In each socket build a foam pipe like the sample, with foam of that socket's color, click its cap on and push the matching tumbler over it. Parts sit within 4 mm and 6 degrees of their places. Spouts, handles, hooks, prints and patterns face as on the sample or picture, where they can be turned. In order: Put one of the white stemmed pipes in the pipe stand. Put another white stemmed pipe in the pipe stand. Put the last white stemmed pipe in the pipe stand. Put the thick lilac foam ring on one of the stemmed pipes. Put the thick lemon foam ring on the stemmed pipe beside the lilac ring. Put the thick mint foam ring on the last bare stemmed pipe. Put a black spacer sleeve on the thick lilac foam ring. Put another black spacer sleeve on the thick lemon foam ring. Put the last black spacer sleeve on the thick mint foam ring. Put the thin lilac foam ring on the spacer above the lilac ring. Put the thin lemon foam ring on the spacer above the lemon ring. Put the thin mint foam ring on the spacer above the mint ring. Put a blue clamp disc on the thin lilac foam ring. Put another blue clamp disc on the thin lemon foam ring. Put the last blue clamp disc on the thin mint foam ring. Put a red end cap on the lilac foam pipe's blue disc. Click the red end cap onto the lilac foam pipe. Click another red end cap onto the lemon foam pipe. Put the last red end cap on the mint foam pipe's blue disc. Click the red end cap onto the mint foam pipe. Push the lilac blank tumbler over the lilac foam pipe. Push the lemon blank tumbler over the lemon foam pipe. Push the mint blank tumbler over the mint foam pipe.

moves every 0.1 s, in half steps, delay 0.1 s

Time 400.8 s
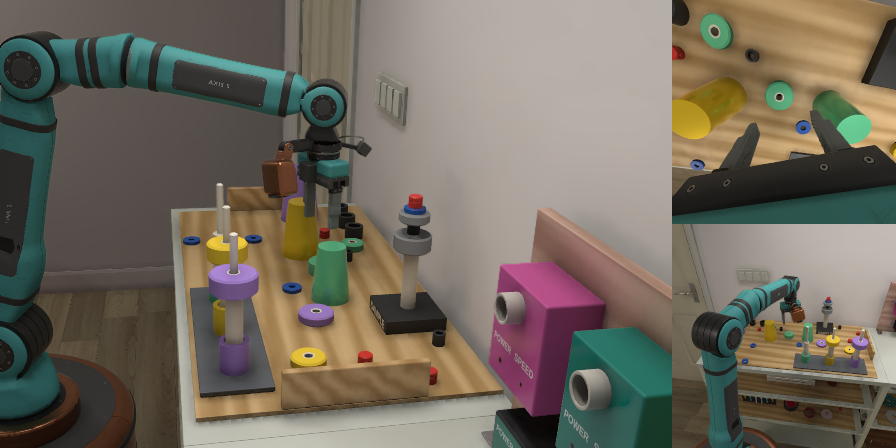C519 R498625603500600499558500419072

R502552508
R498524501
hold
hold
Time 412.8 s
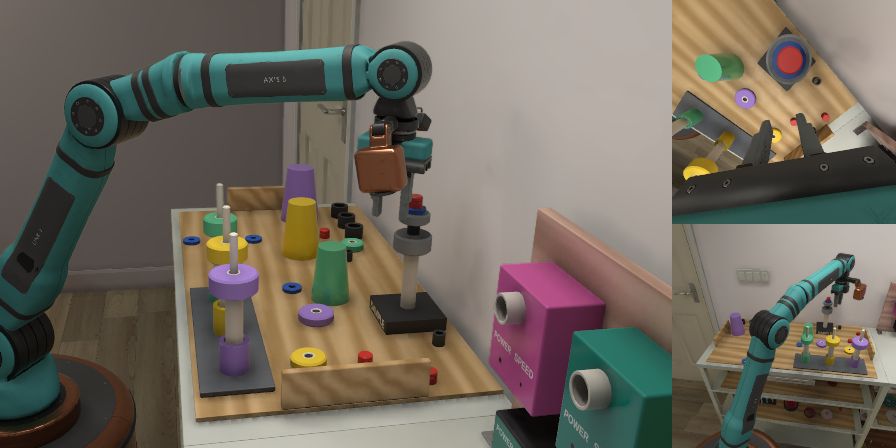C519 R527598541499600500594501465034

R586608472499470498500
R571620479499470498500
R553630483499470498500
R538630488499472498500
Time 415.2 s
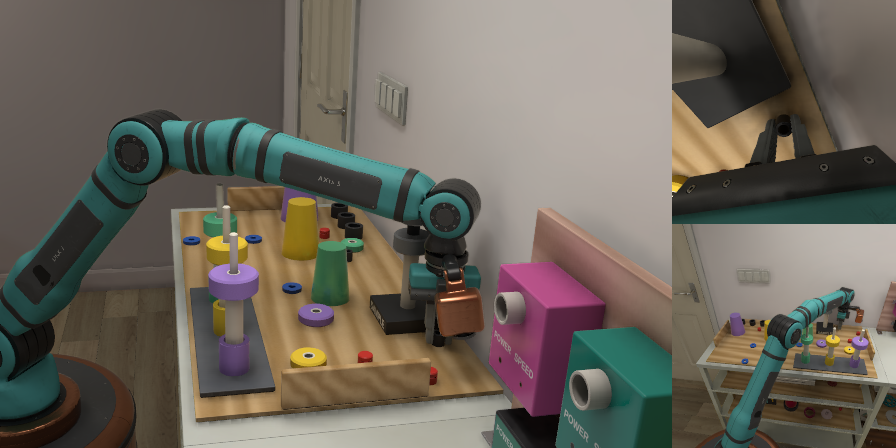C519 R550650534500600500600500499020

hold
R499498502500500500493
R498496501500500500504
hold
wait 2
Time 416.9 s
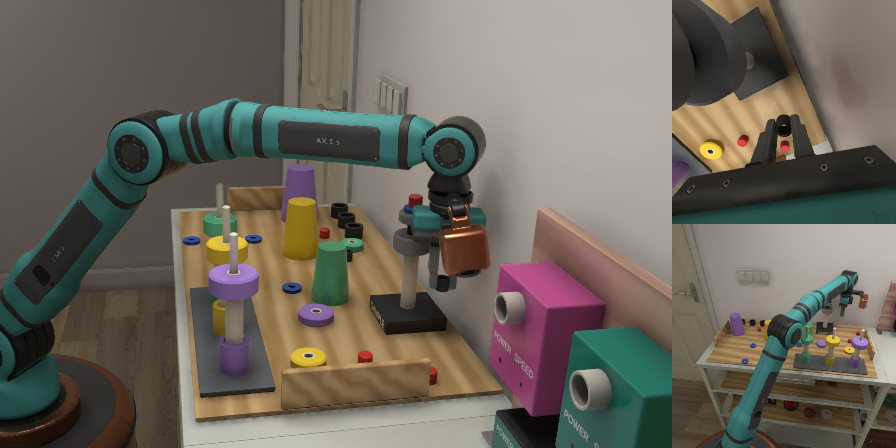C519 R549622533500600500600500499020

R447368481
R430378478
R415392471
R399410465
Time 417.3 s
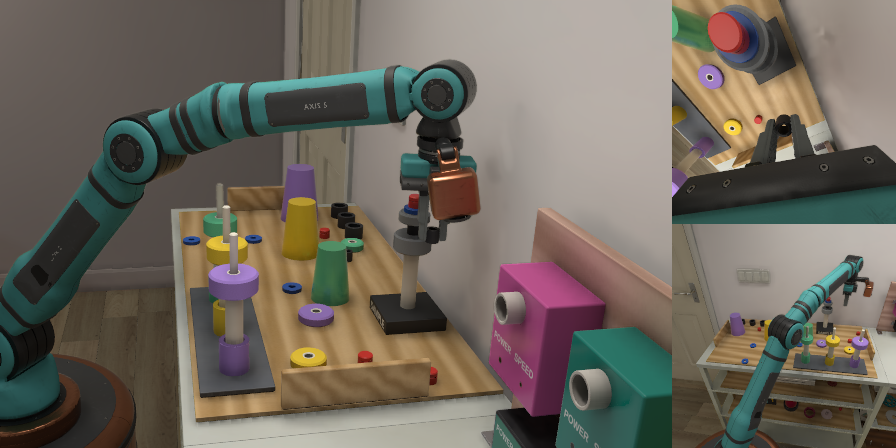C519 R542600531500600500600500499020

R388424460
R378444457
R371462454
R367478453
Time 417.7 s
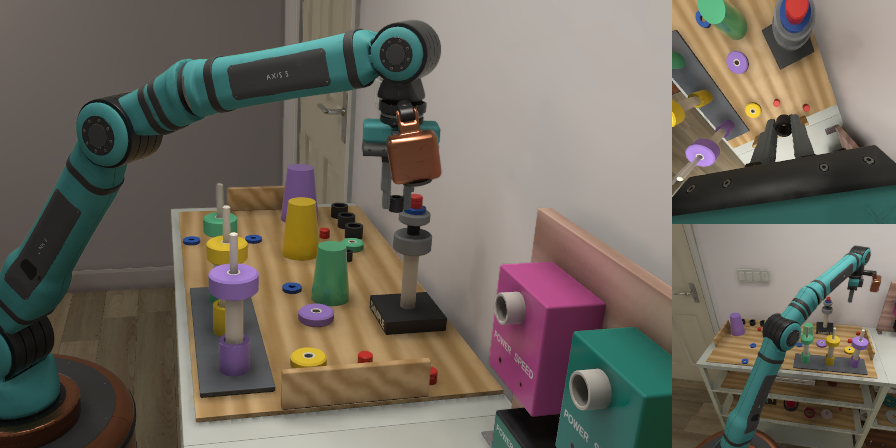C519 R525588525500600500600500499020

R365490454
R365496454
R365500454
R365502452
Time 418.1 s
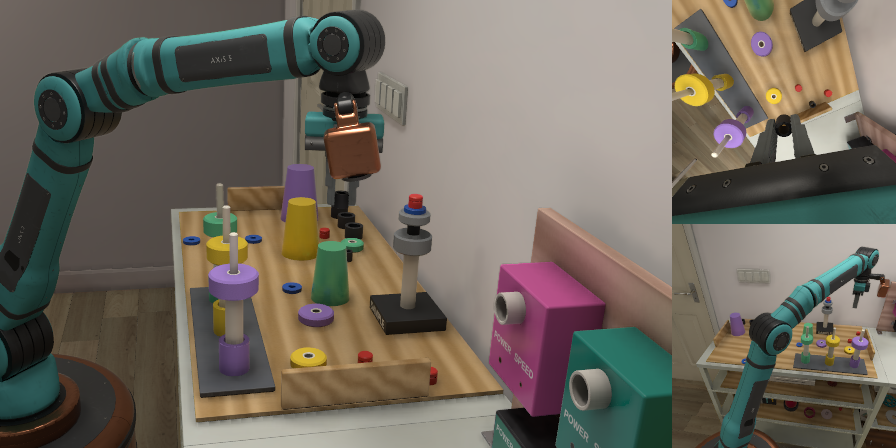C519 R506585518500600500600500499020

R367504453
R367506453
R374510458
R397516466
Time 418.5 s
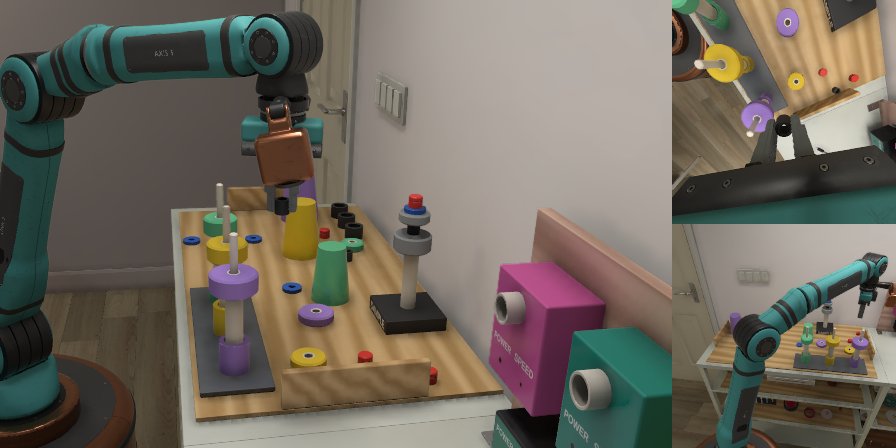C519 R485586510500600500600500499020

R428520478
R461518488
hold
hold
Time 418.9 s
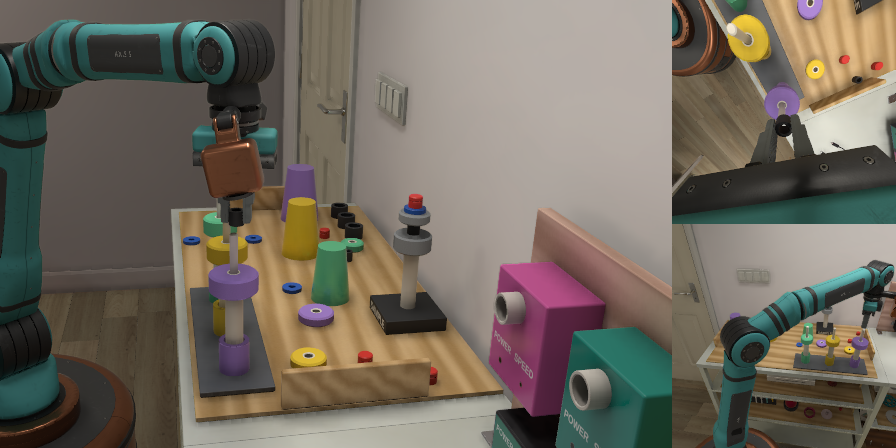C519 R469589504500600500600500499020

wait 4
R499496504
hold
hold
R499502504
R499510502
R499516502
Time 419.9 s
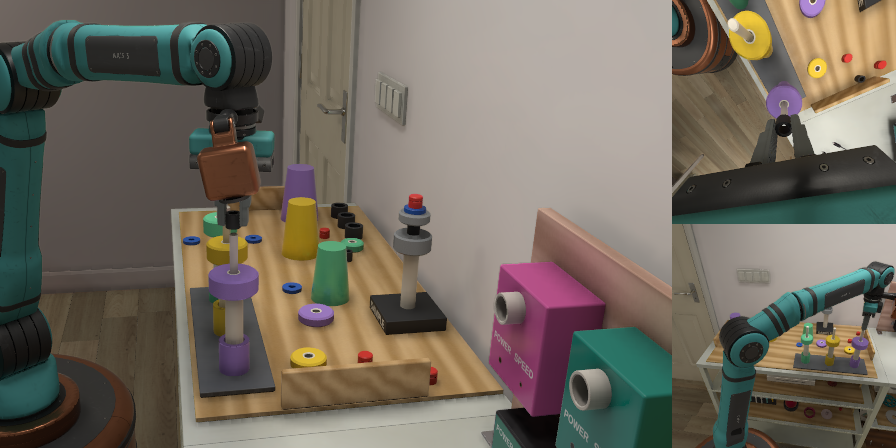C519 R468590504500600500600500499020

R499520502
R499536502
R499552502
R499568502
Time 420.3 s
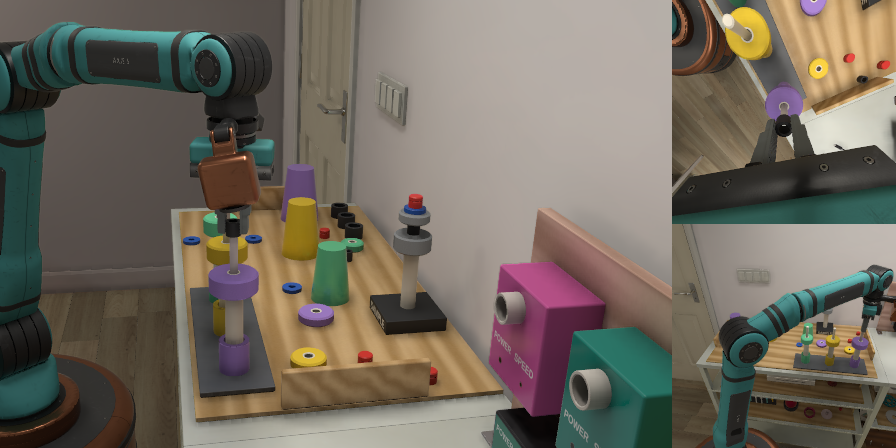C519 R468594504500600500600500499020

R499570502
R499554502
R499534502
hold
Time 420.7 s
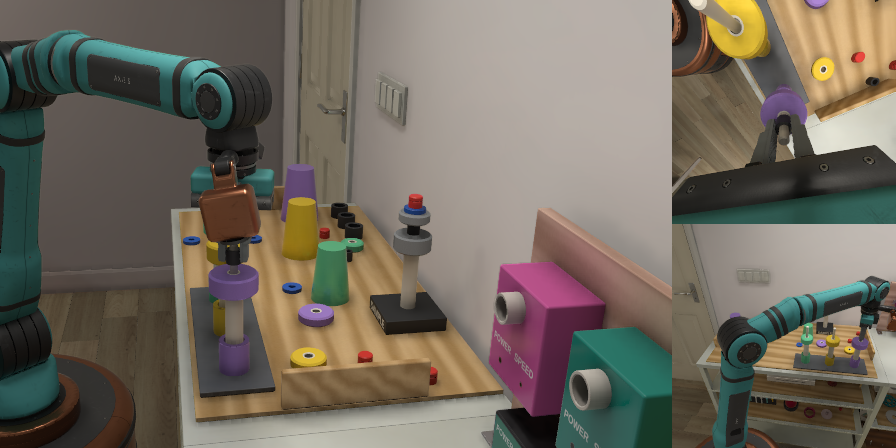C519 R468605504500600500600500499020

R499504502500500500514
hold
hold
hold
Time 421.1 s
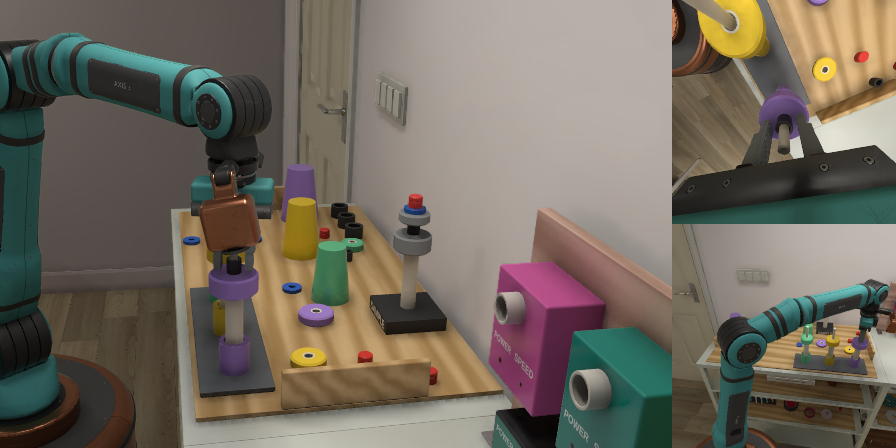C519 R468607504500600500600500499034

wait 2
R499474502
R499446502
R499408502
R505384503500498500500
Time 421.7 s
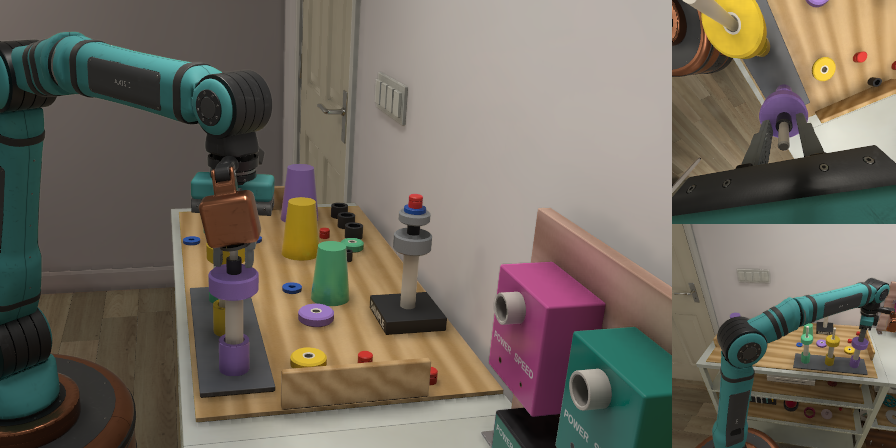C519 R468604503500600500600500499034

R523374500500496500500
R547384498500492500500
R579430495500490500500
R606482492500490500500
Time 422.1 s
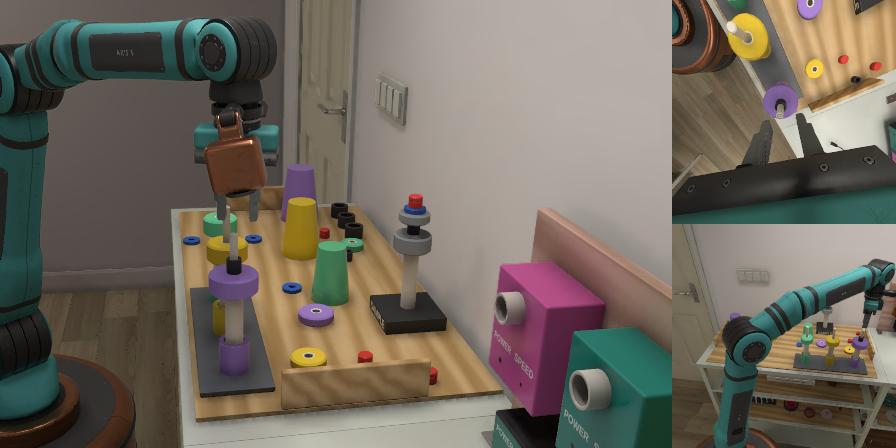C519 R470588503500600500600500501034

R618532491500490500500
R620562490500490500500
R611578490500490500500
R608586491500492500500
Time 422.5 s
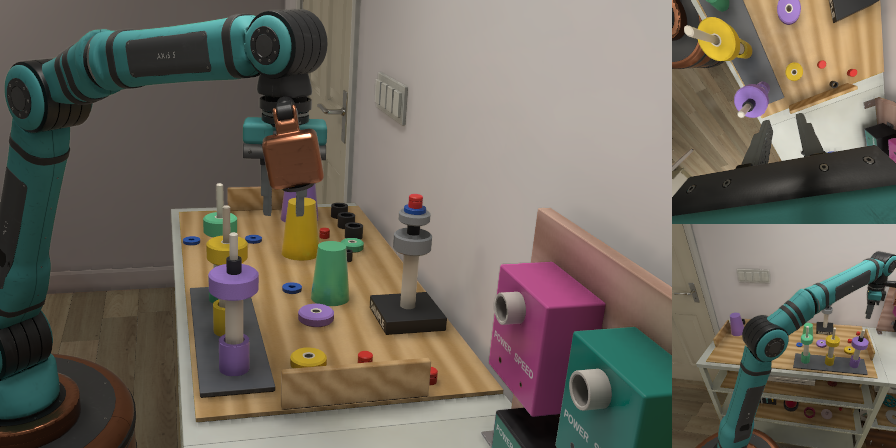C519 R488586501500600500600500507034

R604592492499492498500
R600596493499492498500
R596600495499490498500
R592602494500490500500
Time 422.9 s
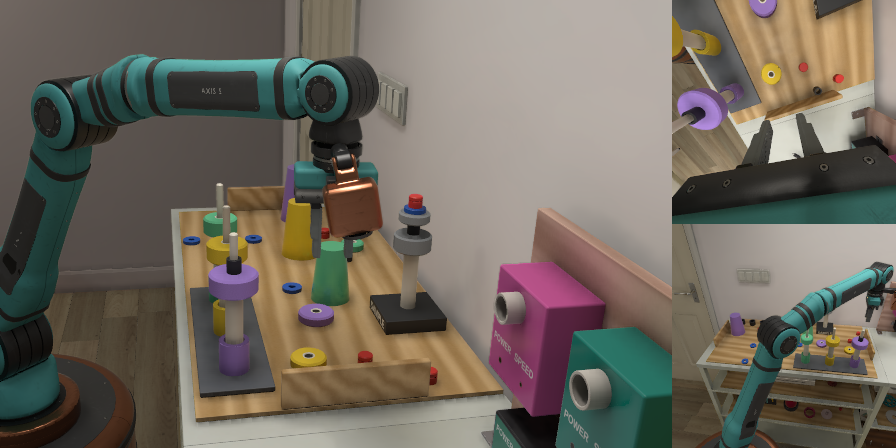C519 R506601500500600500599500512034

R585606493500490500500
R579612493500490500500
R567616496499490498500
R553616498499492498500
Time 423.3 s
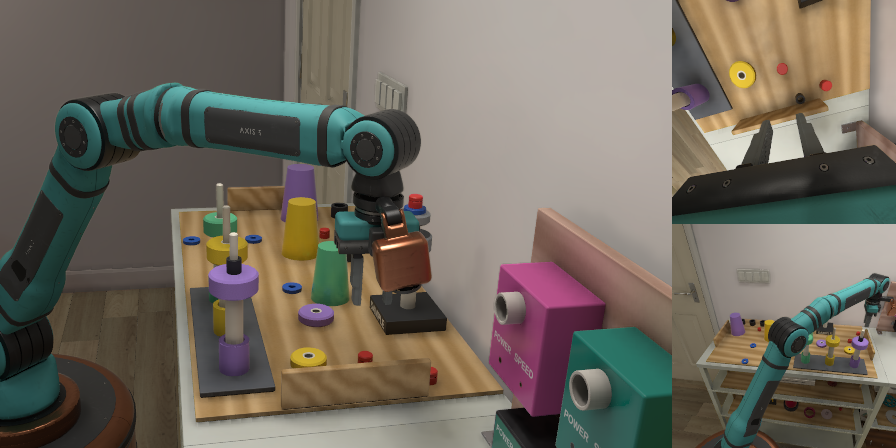C519 R519616498499600500599501517034

R535600499499494498500
R519578501
R507546502
R501520502500498500500
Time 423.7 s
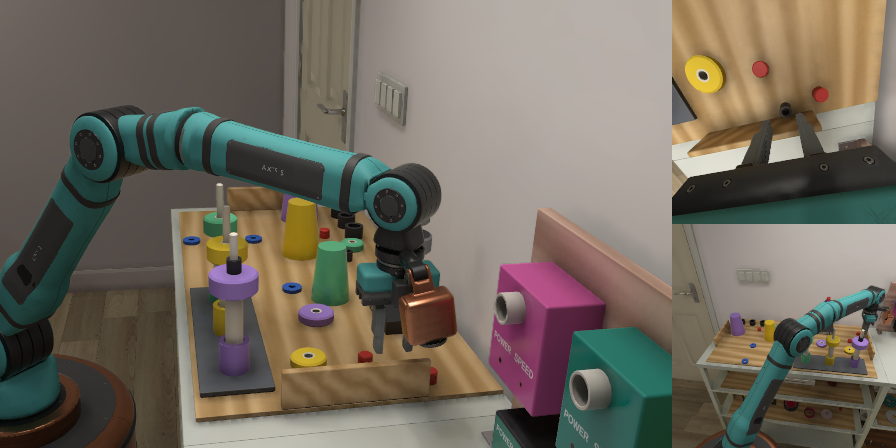C519 R528636498500600500598500521034

hold
hold
hold
R499516502
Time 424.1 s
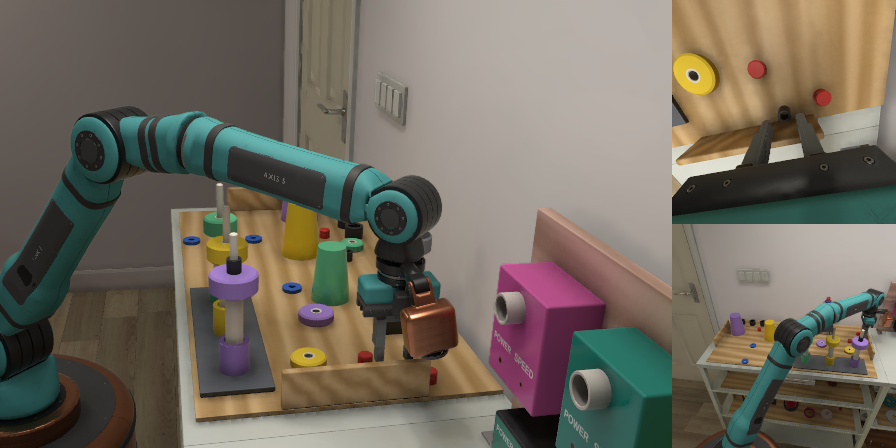C519 R528639498500600500598500522034

R499534502
R499552502
R499554502
R499542502
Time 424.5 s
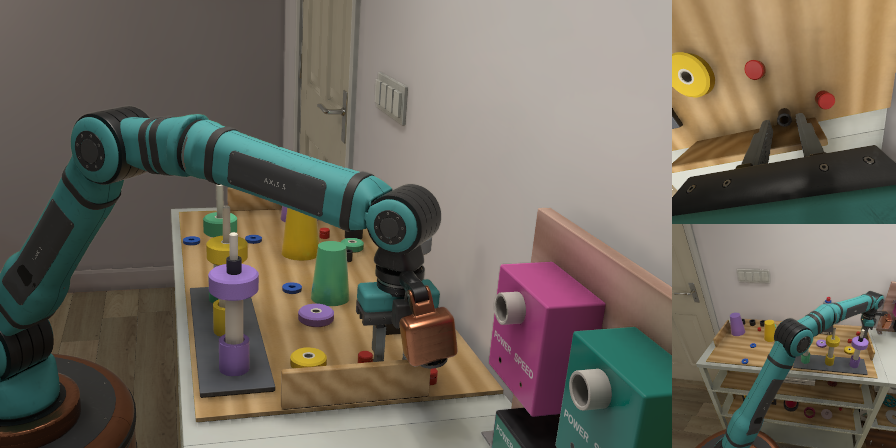C519 R528642498500600500598500522034

R499526502
hold
hold
hold
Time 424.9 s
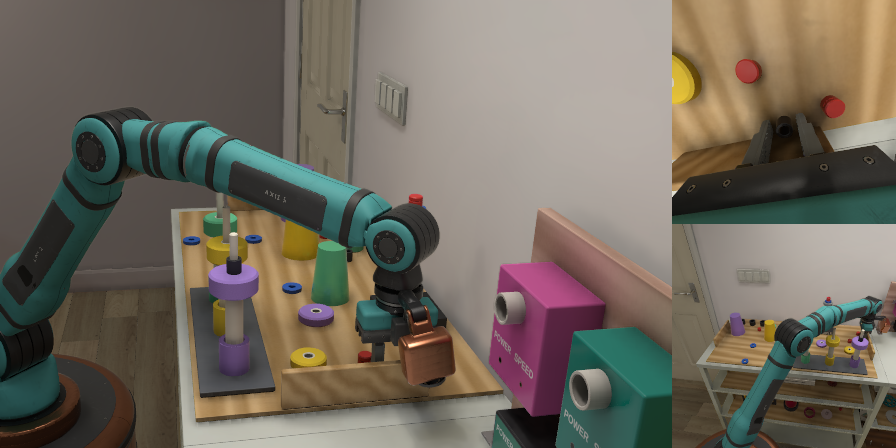C519 R528649498500600500598500522034

R499498502499500498482
hold
hold
hold
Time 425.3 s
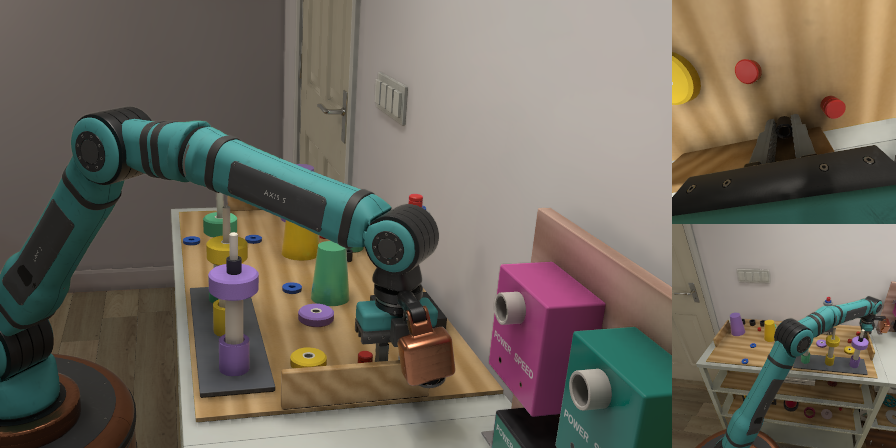C519 R528650498500600500598500522021

R498498501500500500492
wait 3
R493476506
R482452511498498501500
R459422526498496501500
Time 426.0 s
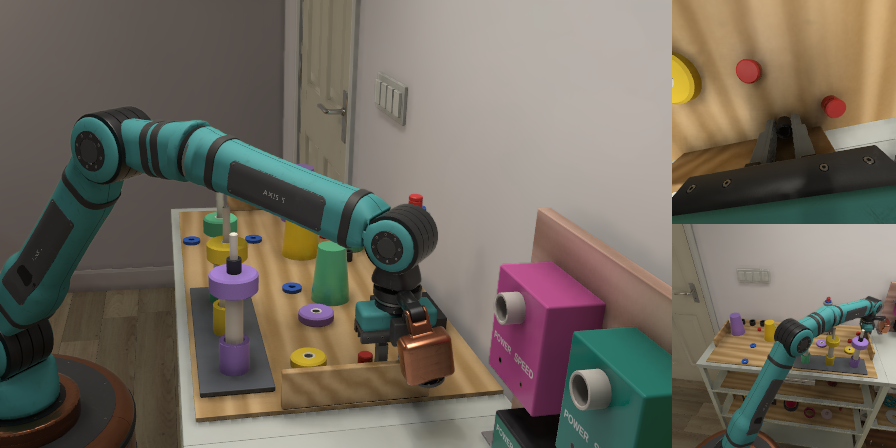C519 R527649498500600500598500522021

R434404539498494501500
R416398548500494500500
R408398552500492500500
R407400553501492502500
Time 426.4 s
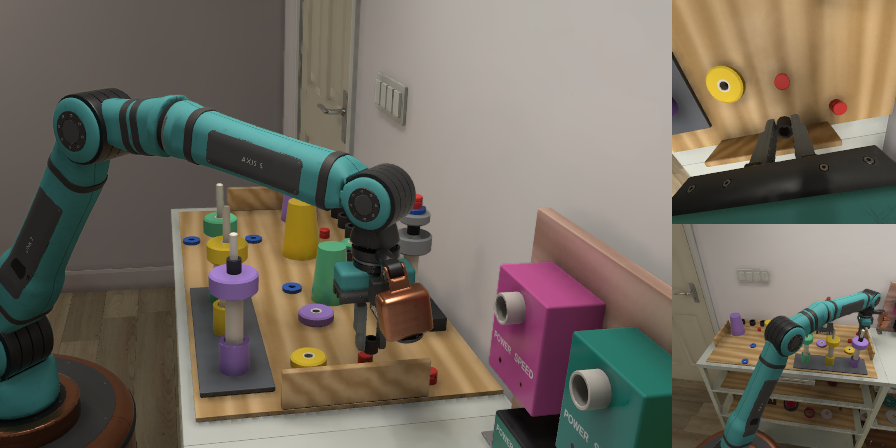C519 R517634503500600500597500525021

R405402555501492502500
R403402555500492500500
R401402556500492500500
R403402555500492500500
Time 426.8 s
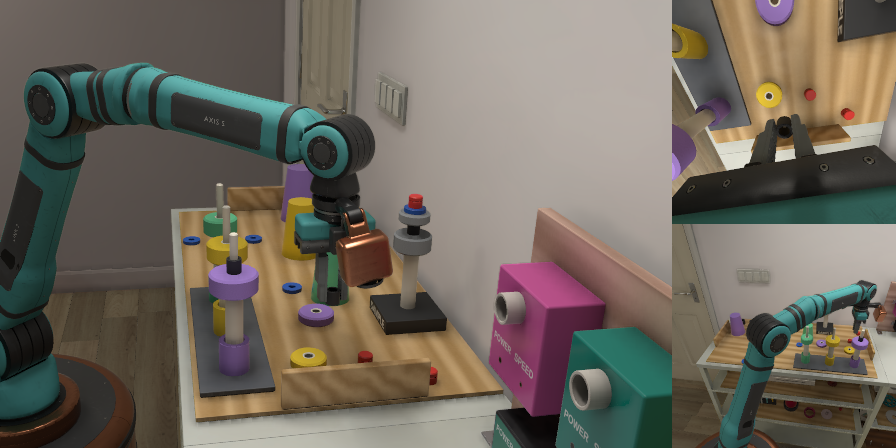C519 R504621511500600500596500529021

R403406555501492502500
R403406555501492502500
R399408557500492500500
R397408557500492500500
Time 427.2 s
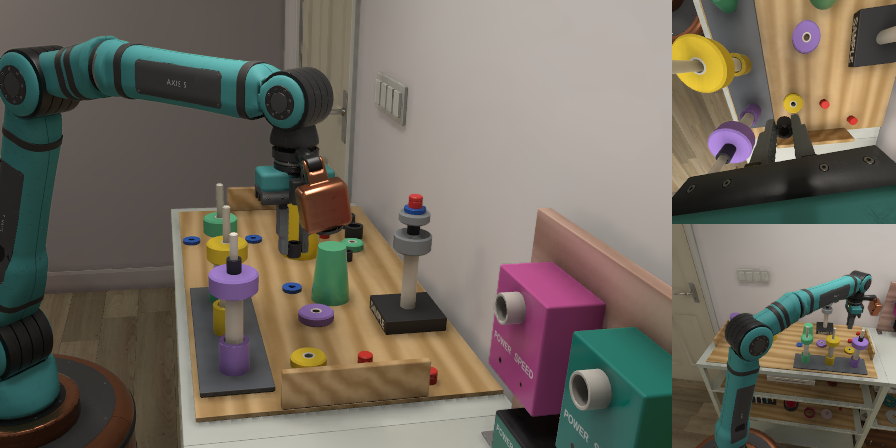C519 R487604520500600500594500534021

R396412560500492500500
R394422560
R396436560501494502500
R416468548500494500500
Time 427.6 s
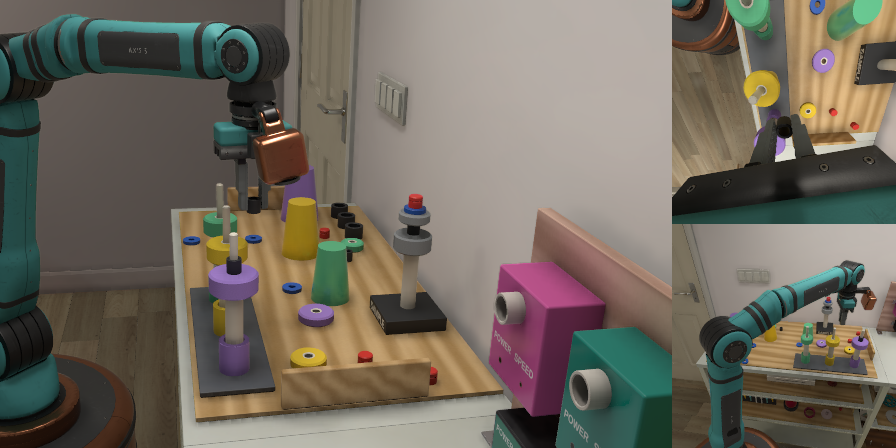C519 R470591530500600499593500538021

R442498532
R471514516
R488512508
hold
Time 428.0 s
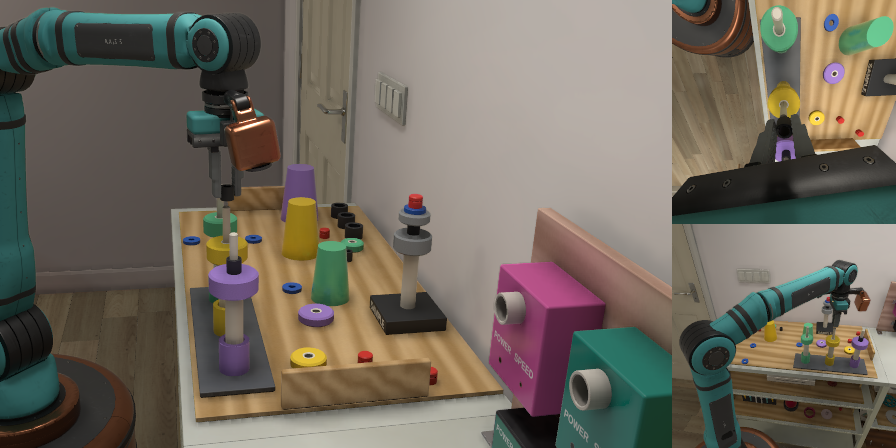C519 R461589535500600499592500540021

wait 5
R498498501
hold
hold
R498504501
R499508502
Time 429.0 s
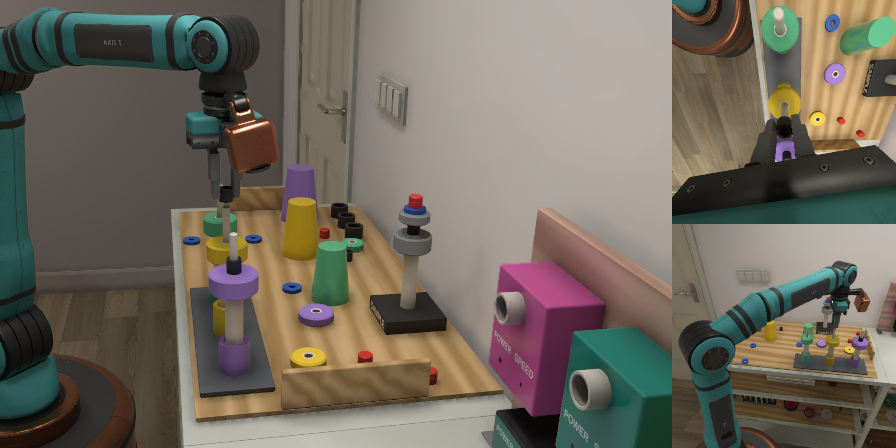C519 R461590535500600500592500540021

R499514502
R499520502
R498536501
R498552501
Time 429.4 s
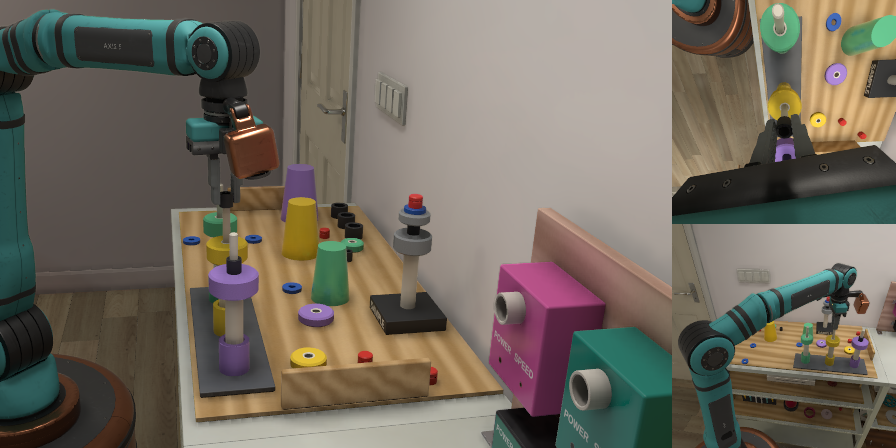C519 R461593535500600500592500540021

R496568501
R499572502
R497556503
R499534502
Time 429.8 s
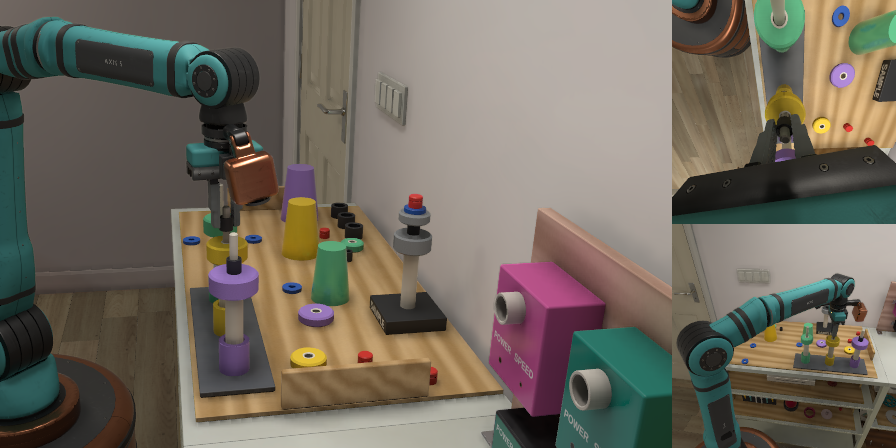C519 R461603535500600500592500540021

R498514501500500500500
R498504501500500500513
hold
hold
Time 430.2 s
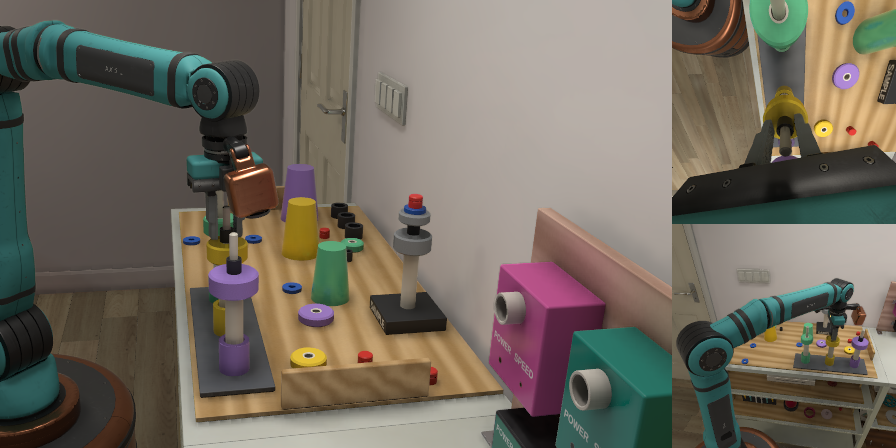C519 R461607535500600500592500540034

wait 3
R499474502
R499450504
R507428519
R518428536
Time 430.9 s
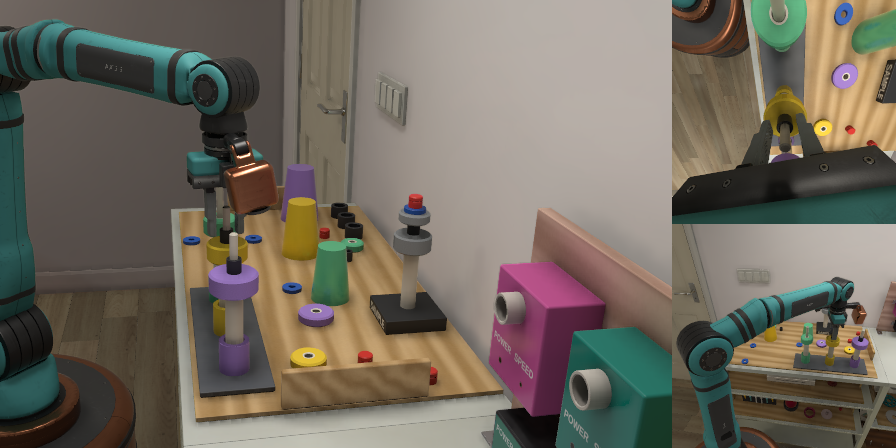C519 R461605535500600500592500540034

R537460567
R553498593
R563530609
R565544617
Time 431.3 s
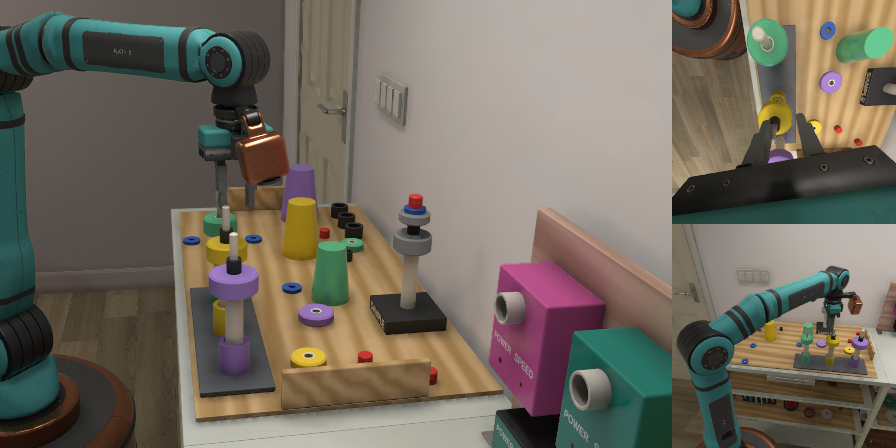C519 R464596541500600500592500540034

R563550617
R563552617
R565554615
R565554615
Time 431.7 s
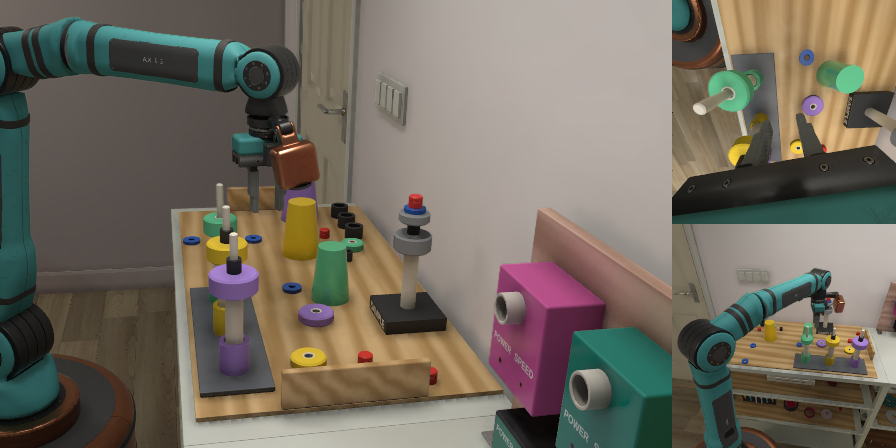C519 R476604562500600499592501540034

R564556613
R564554613
R564554613
R564556613
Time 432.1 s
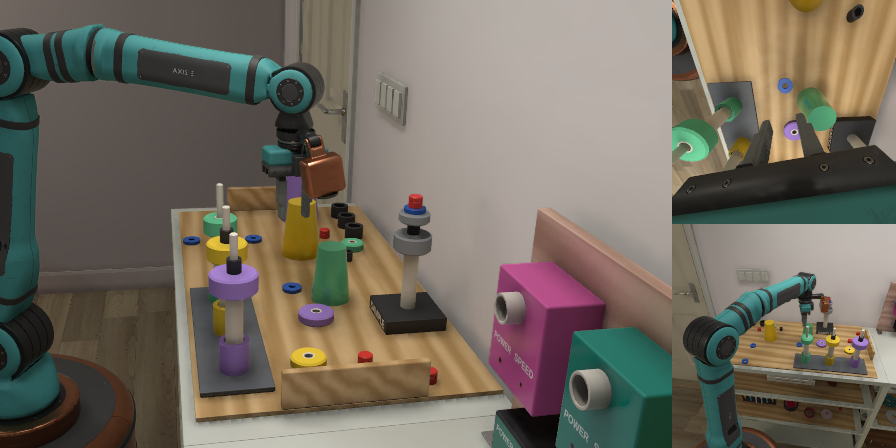C519 R487613580500600499592501540034

R564556613
R562558614
R562558614
R562558612
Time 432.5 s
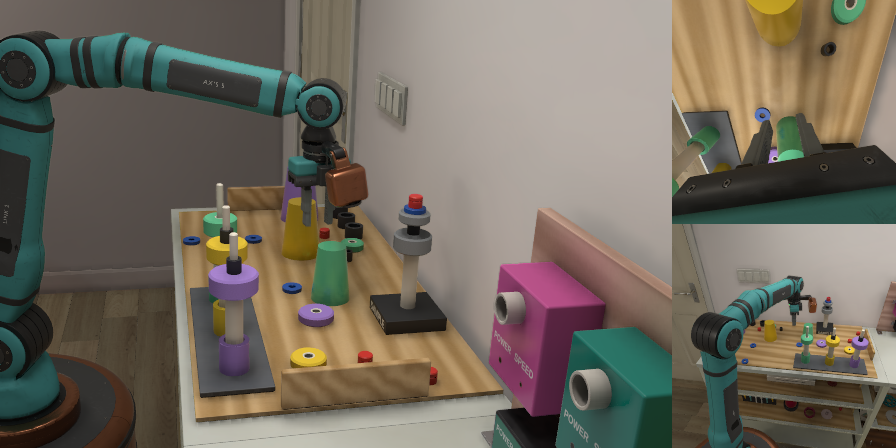C519 R498623598500600499592501540034

R561560610
R557560603
R545554583
R532546558
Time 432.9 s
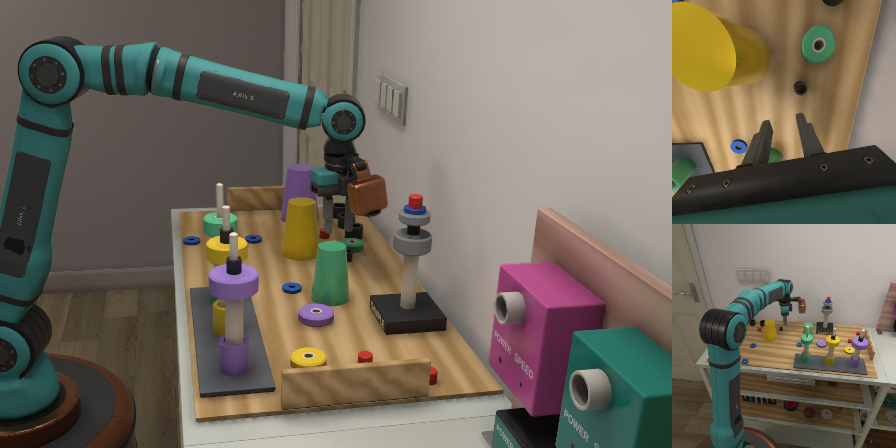C519 R507631614500600499592501540034

R517528531502500499500
hold
hold
hold
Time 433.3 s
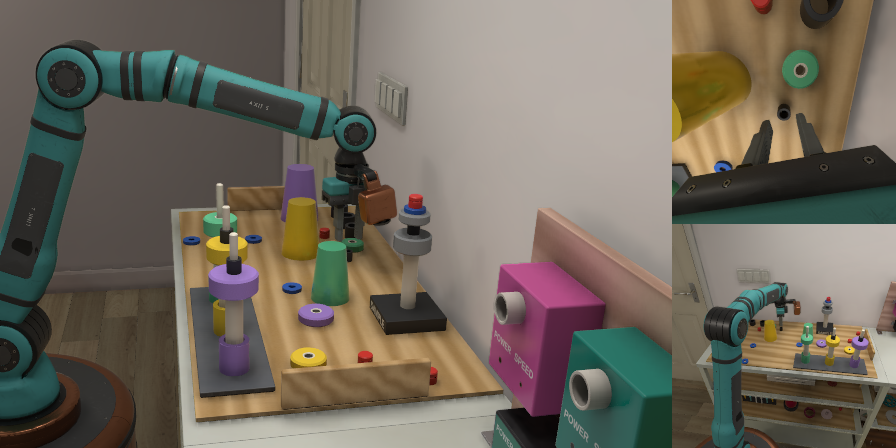C519 R512639623500600499592501540034

hold
hold
hold
R497496497
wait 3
R498516499
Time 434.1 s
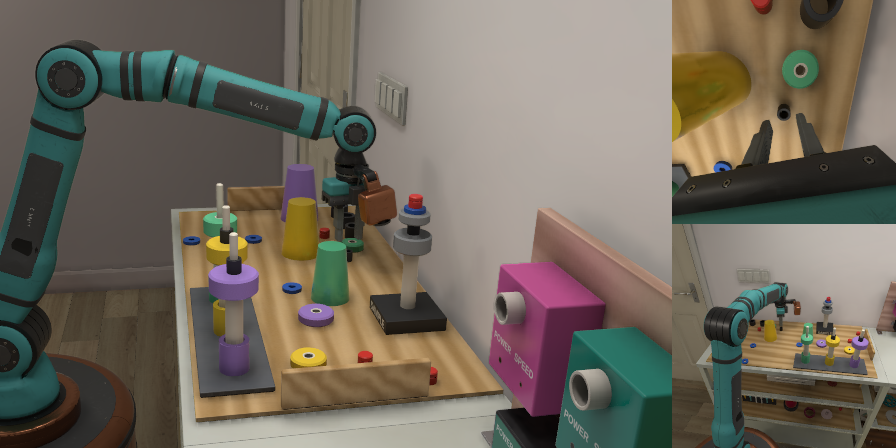C519 R512639623500600500592500540034

R498536499
R498552499
R498554499
R498542499
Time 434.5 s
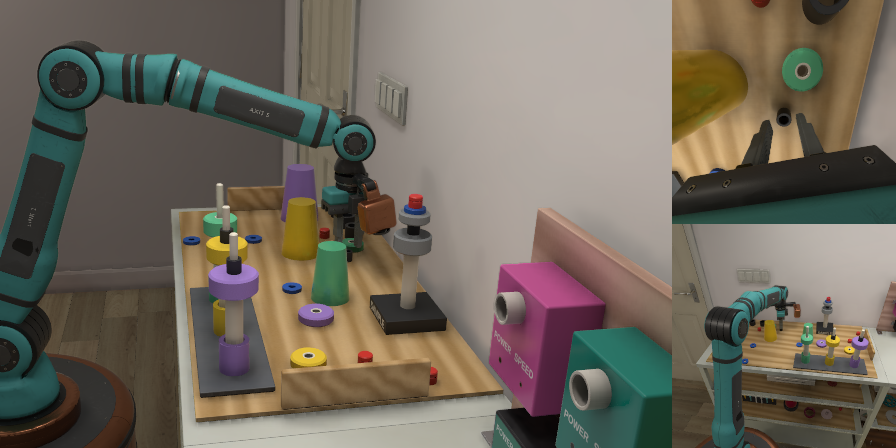C519 R512645623500600500592500540034

R498526499
R498512499
hold
hold
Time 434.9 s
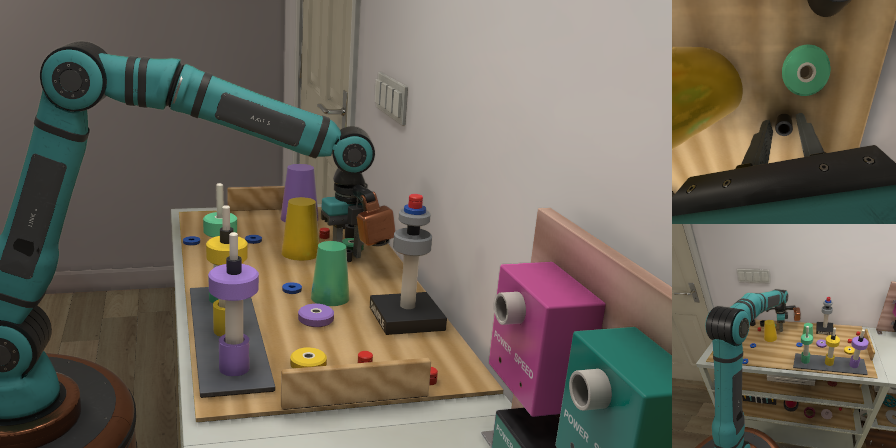C519 R512649623500600500592500540034

hold
R498496499500500500482
hold
hold
hold
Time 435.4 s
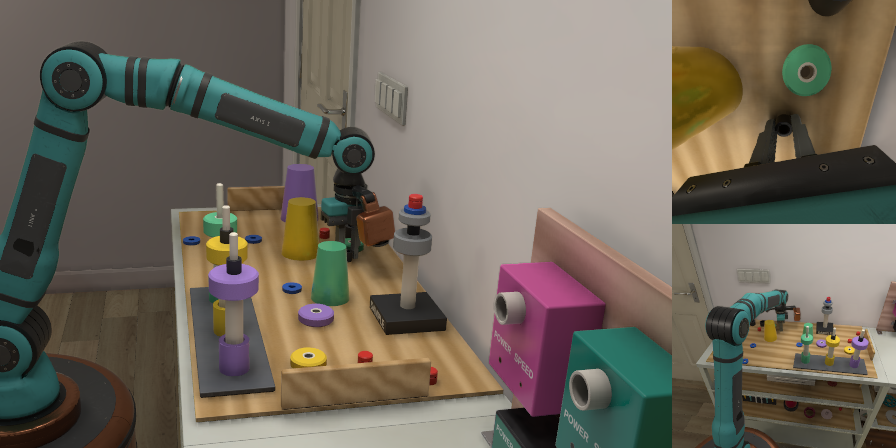C519 R512650623500600500592500540021

hold
R498498499500500500492
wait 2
R498472499500498500500
R497444497500496500500
R489406491500492500500
R480382481501490498500
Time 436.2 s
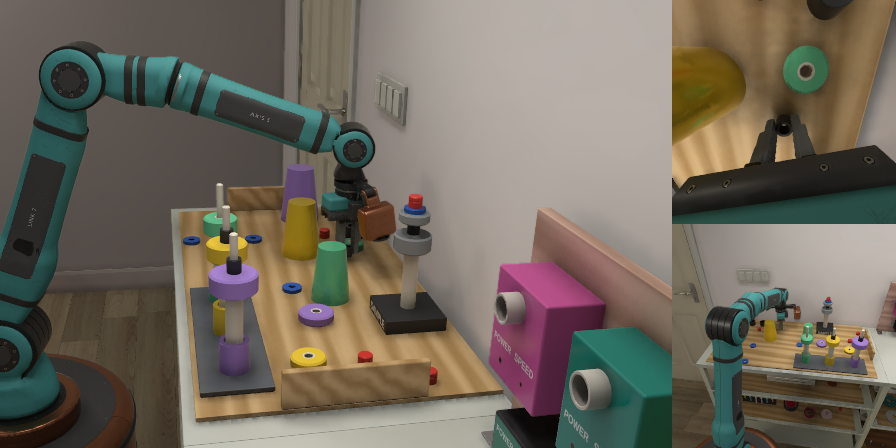C519 R512647623499600500591501541021

R464372466502488499500
R452372453500486500500
R441382442500486500500
R432388434500486500500
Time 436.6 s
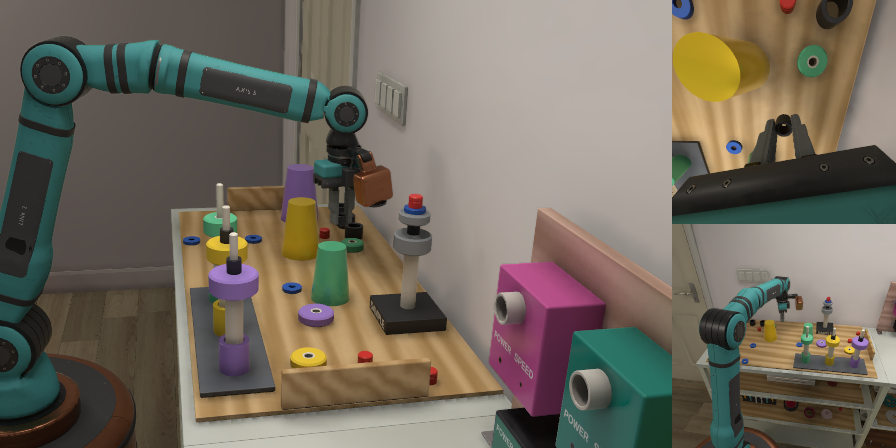C519 R507626618500600500588500547021

R426398425500486500500
R420406420500486500500
R417414415498486501500
R412422412498486501500
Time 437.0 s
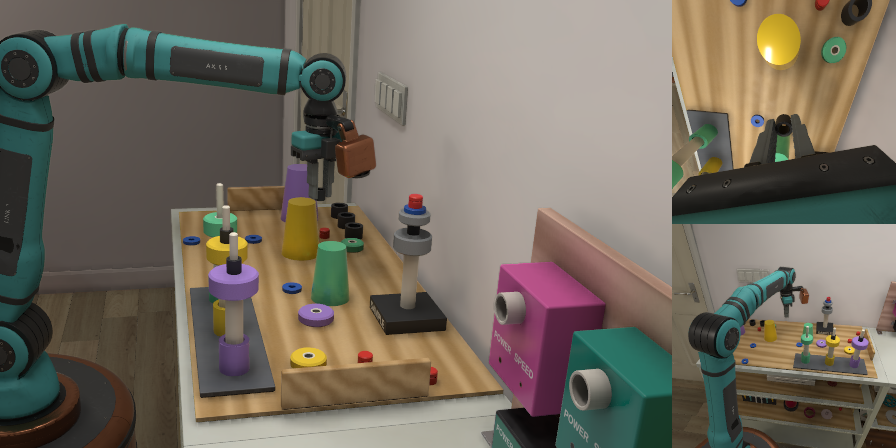C519 R495610606500600500584500554021

R409426409
R406430407
R406434407
R406438407
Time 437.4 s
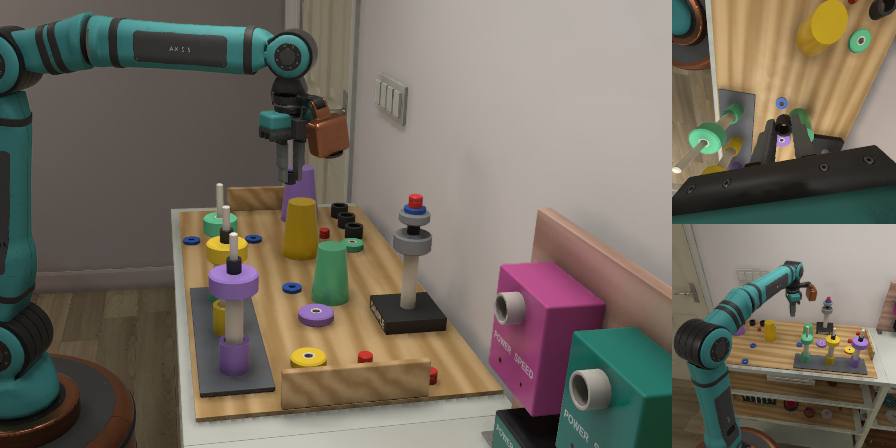C519 R483599593500600500581500558021

R406442406
R403448404
R403458404
R406470407
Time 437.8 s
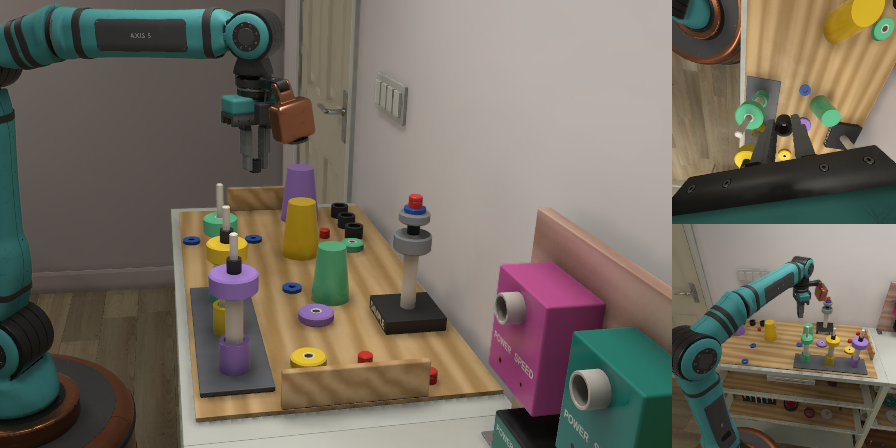C519 R466589576500600500581500558021

R427494429
R449516452
R475522478
R489516491
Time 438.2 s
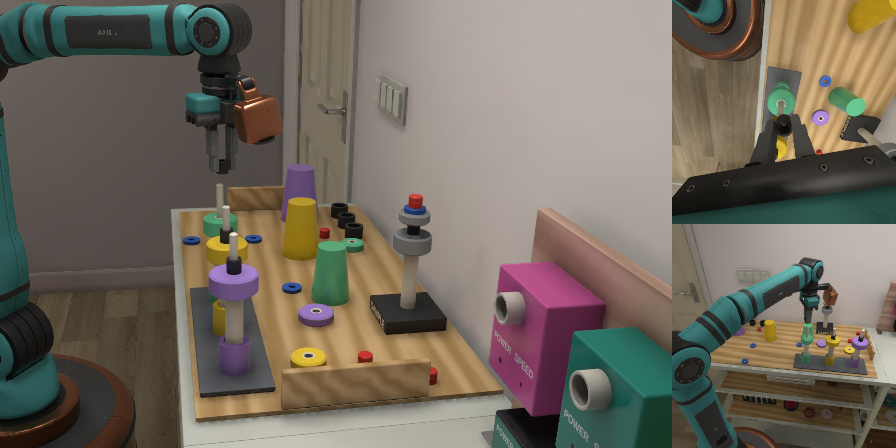C519 R455588565500600500581500558021

R496504499500500500500
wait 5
R499498502
hold
hold
R499504502
